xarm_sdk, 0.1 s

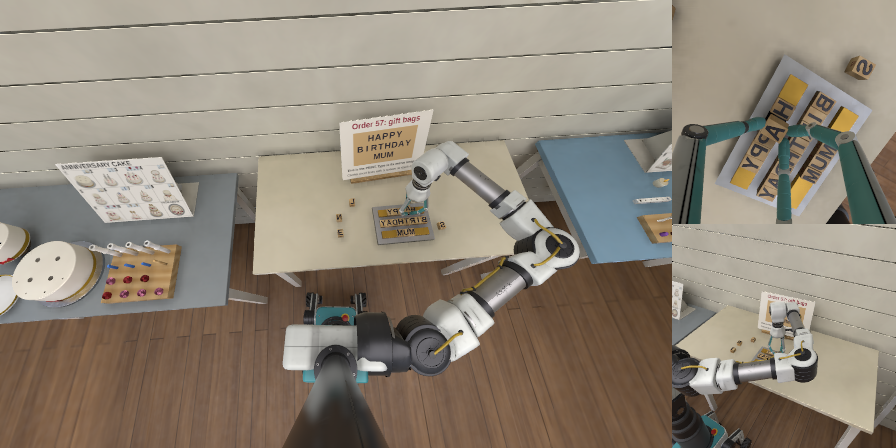R 506 -295 53, -5 -8 -100, -99 -10 6, 23, tips 0 -34 200, 9 5 200, -9 5 200. Base. Camera 113 -8 923, 36 1 -93, 1 -100 0
arm.set_servo_cartesian([505.5, -294.7, 52.7, 176.7, -4.1, -83.8])
arm.set_gripper_position(114)
arm.move_thumb(0.0, -33.9, 199.9)
arm.move_index(8.7, 5.3, 200.0)
arm.move_middle(-8.8, 5.2, 199.9)
base.move(0.0, 0.0, 0.0)

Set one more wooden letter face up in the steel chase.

arm.set_servo_cartesian([506.5, -296.9, 45.3, 177.0, 0.0, -83.8])
arm.set_gripper_position(41)
arm.move_thumb(0.0, -28.0, 199.0)
arm.move_index(6.3, 1.4, 198.6)
arm.move_middle(-6.7, 1.2, 198.5)
